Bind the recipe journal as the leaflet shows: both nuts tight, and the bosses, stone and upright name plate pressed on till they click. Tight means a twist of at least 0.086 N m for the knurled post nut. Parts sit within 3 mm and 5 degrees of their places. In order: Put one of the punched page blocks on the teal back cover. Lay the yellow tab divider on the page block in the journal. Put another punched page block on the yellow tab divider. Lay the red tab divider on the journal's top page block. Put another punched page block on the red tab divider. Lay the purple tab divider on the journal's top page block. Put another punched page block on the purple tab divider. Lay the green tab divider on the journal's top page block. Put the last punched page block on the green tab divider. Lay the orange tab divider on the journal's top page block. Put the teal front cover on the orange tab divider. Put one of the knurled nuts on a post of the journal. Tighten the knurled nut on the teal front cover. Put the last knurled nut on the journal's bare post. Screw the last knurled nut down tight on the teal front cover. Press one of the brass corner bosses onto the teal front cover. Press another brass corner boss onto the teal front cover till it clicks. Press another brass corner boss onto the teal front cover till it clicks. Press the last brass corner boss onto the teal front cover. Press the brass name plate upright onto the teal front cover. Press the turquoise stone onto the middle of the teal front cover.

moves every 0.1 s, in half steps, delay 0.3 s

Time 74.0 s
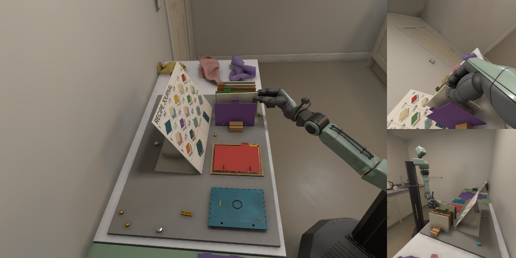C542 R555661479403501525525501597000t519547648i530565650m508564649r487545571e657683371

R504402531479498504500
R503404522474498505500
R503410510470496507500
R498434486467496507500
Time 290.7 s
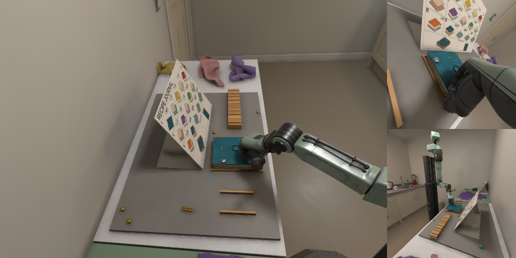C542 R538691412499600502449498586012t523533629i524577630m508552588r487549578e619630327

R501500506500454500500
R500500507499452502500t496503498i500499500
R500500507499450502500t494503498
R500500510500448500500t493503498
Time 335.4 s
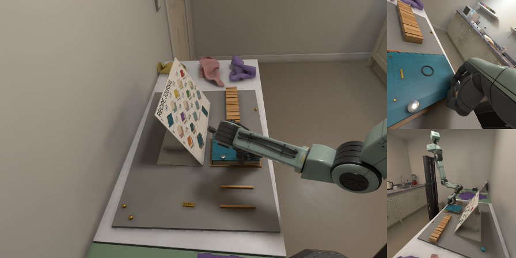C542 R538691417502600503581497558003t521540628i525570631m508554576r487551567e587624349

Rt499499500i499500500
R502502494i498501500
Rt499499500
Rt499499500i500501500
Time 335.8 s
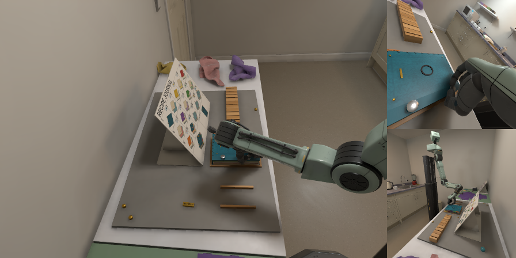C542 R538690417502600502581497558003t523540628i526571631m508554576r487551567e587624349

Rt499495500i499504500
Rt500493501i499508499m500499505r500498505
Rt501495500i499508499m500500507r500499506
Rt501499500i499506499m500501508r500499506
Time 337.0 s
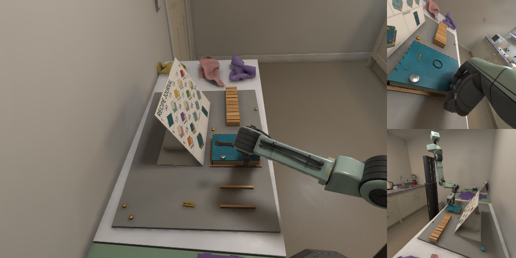C542 R539691417502600502536497593011t522535629i523578631m508553589r487548579e600628340

R502500501500442503500m500500502
R502500501500448503500
R499500502502450501500
R499500502502466501500
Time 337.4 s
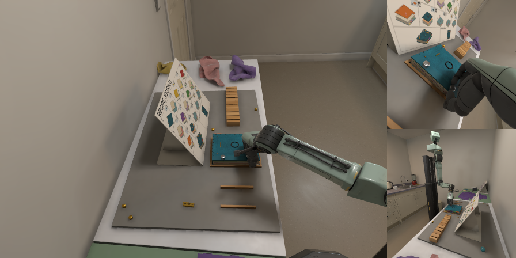C542 R538691417500600502486498599011t522535629i524578630m507553589r487548580e613630333

R499500502500486503500
hold
R500500500500500500500
Rt500501499
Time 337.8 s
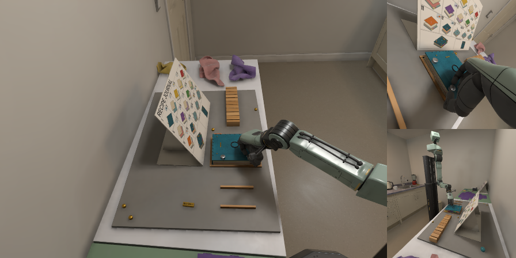C542 R538691418499600503457497590011t523534629i524578630m508553589r487548580e616630330

Rt500505500i500496500
Rt499501500i500495500
hold
Rt500498500i501495500
Ri500495500
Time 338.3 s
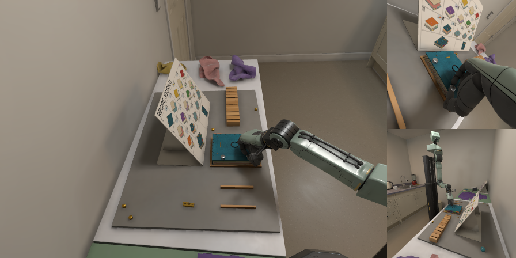C542 R538691418499600503457497590008t523537629i524576630m508553589r487548580e616630330

Ri500499500
Rt501509496i502492495m500500498r500500498
Rt502518492i503485491m500499496r500500496
R501500498t502522489i504481488
Rm500500496r500500496
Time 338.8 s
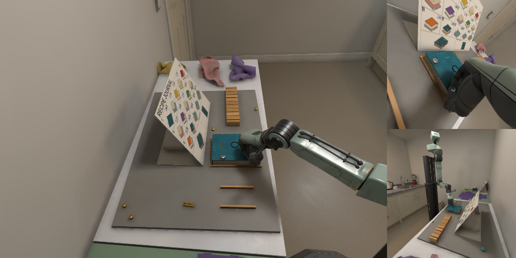C542 R538691418499600503457497590007t522535629i524571631m508553589r487548580e616630330

Rt502518491i504481489m500500496r500500497
R501500498500502500500t502519491i504480489m500500496r500500497
R501500498500516500500t502517492i504481489m500500496r500501497
R501500498500536500500t502520490i504479487m500500496r500501497
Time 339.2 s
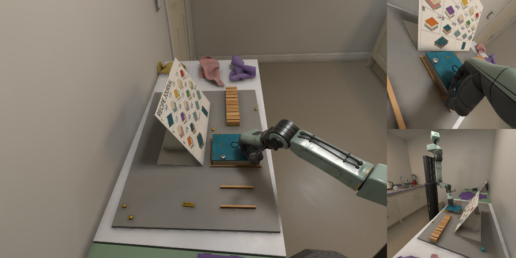C542 R538691418499600503457497590003t523540627i524571630m508552585r487549575e616630330

R502502497500548500500t503520489m500500496r500501497
R502502497500552500500m500500497r500501497
R502502497498558499500m500501498r500501497
R502502497498564499500i503478486m500501498
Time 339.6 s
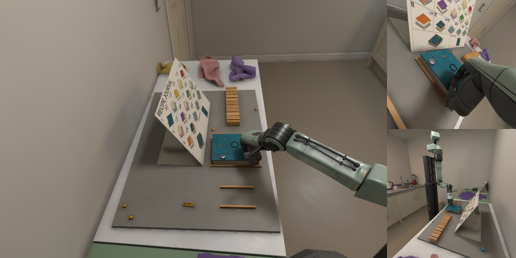C542 R538691418499600503473497596002t521540628i525571631m508552579r487550571e616630330

R502502497498568499500m500502498r500501499
R502502494498574499500
R502502494498580499500
R502502494497586500500
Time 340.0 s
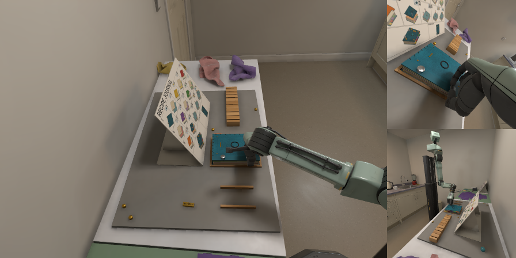C542 R538691417500600504519496598003t520540628i526571631m508553576r487551568e609630335

R500500493497582500500
R500500493498550499500
hold
hold
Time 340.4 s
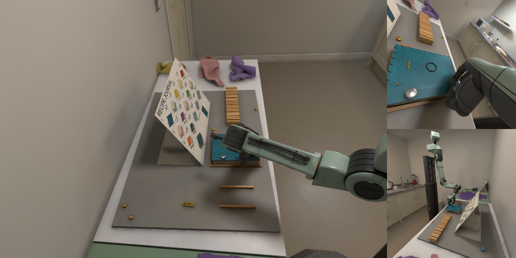C542 R538691417501600503572497569003t521540628i525571631m508554575r487551568e593627344

Rt506519490i503479487
R501500496497500500500t502510496i501489495
Rt499500500i500499500
Rt499499500i500501500
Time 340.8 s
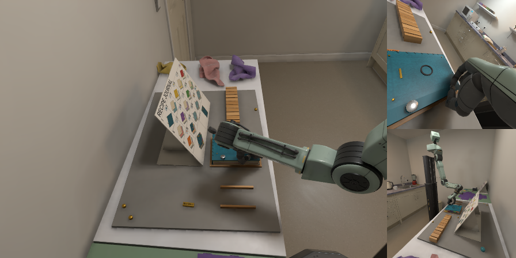C542 R538691417503600503581496558003t521540628i525571631m508554575r487551568e587624348

hold
Rt500499500i500501500
Rt500498500i500501500
Rt500495500i499505499m500500501r500499501
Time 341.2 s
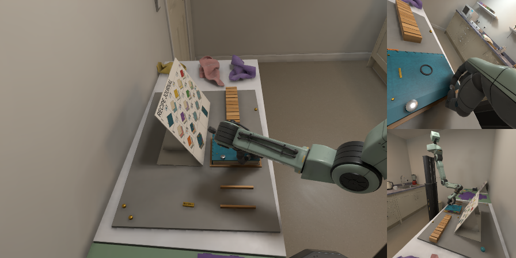C542 R538691417503600502582496558005t520539628i525572631m508554575r487551568e587624349

Rt501495500i498507499m500499506r500498506
Rt502498500m500497509
Ri499502500m500498509r500499507
R500500500500476500500i500499500m500500507r500499506
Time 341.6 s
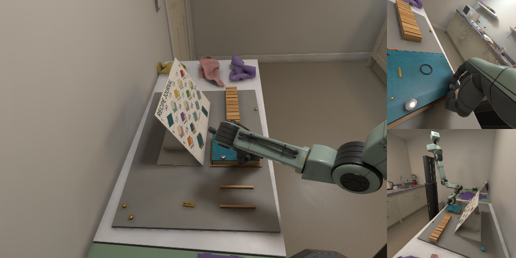C542 R538691416503600502581497558010t520536628i525576631m508554576r487551568e587624349

R500500503500438500500m500501505r500499505
R503500502500418500500
R504500501502414501500m500500502r500500502
R502500501502418501500
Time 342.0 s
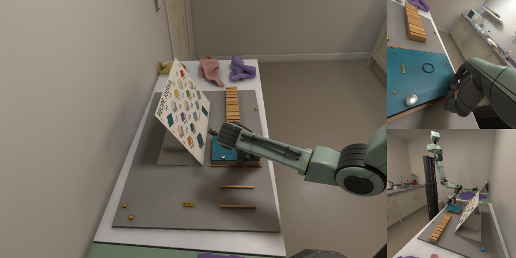C542 R538691417502600502572497569012t522535628i523579630m508552586r487549577e589625347

R499500502502426501500
R500500503502432501500
R500500503500438503500
R500500500500446503500
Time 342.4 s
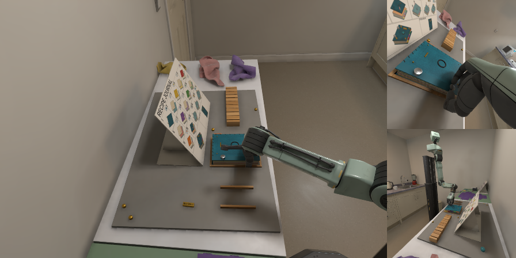C542 R539691417502600502518497598011t522535628i524578630m508552589r487548580e605629337

R500500500502448501500
R499500502502452501500
R500500503500472503500
hold
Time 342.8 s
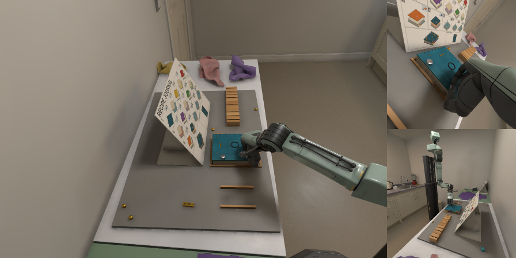C542 R538691417500600502473498596011t522535628i524578630m508552589r487548580e614630331

hold
R500500500500500500500
hold
R500500500
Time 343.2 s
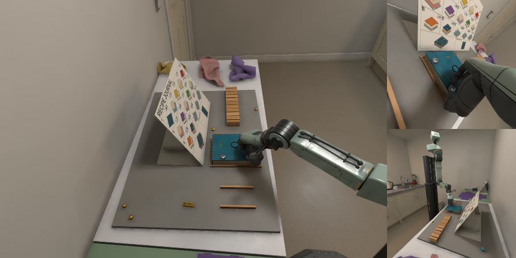C542 R538691418499600503457497590011t522535628i524578630m508552589r487548580e616630330

Rt500501501i500498500
Rt500504500i500495500
Rt500504500
Ri500495500
Rt500502500i500495500
Rt500497500i500495500
Rt501501499i501497498
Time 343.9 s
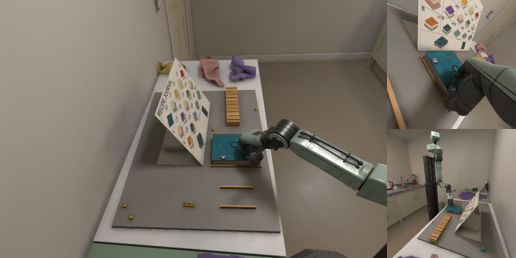C542 R538691418499600503457497590006t522538628i524574631m508552589r487548580e616630330

Rt501511495i502489494m500500497r500500497
Rt503520490i504483488m500500496r500500496
Rt502520489i504481488
Rt503521489i505479488m500500496r500500496
Rm500500496
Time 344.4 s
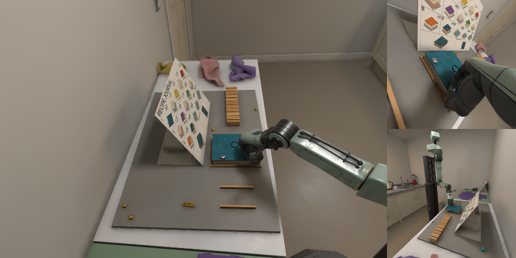C542 R538691418499600502457497590004t522538628i524571630m508552589r487548579e616630330

R500498497500504500500m500500496r500500497
R500500497500522500500m500500496r500501497
R501500496500540500500
R502500497500548500500m500500496r500501497
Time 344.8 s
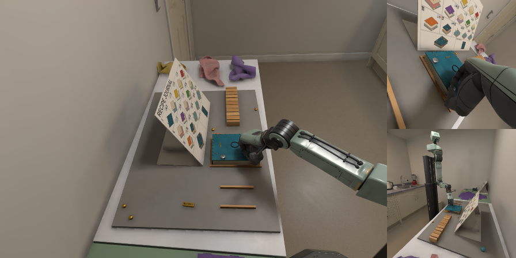C542 R538691418499600503457497590003t522540628i524570630m508553583r487548574e616630330

R502500497500554500500
R502500497500560500500m500501497r500501497
R504502495498564499500
R506502495498572499500
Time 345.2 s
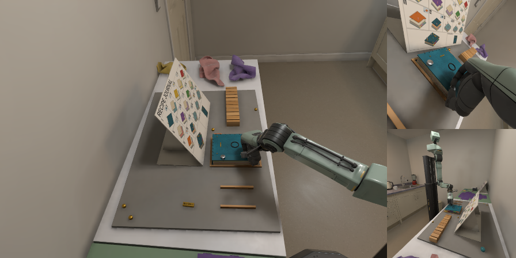C542 R538691418499600503481497598002t521540628i524570631m508553579r487549571e615630331

R508502493498578499500i505479486r500502499
R509502492497584498500
R507502490497590498500
R506502492500576497500
